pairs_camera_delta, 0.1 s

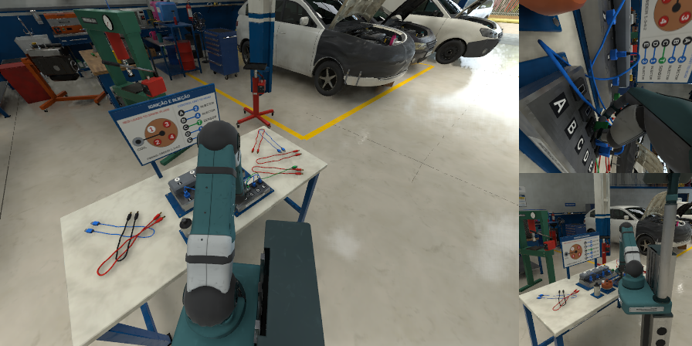R -68 79 992, 50 20 84, -63 -58 52, 3, tips 14 35 124, 20 61 126, 7 45 62. Base. Head -85 45. Camera 1628, 0 -71 -70

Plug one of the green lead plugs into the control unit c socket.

position x=+0 y=+9 z=+7 rotation rx=-0.6 ry=+0.0 rz=+0.0 grip=-3 thumb thumb_x=+8 thumb_y=+30 thumb_z=-14 index index_x=+2 index_y=-32 index_z=-16 middle middle_x=+0 middle_y=+0 middle_z=+0 | base forward=+0 left=+0 turn_left=+0.0 | head pan=-0.1 tilt=+0.0
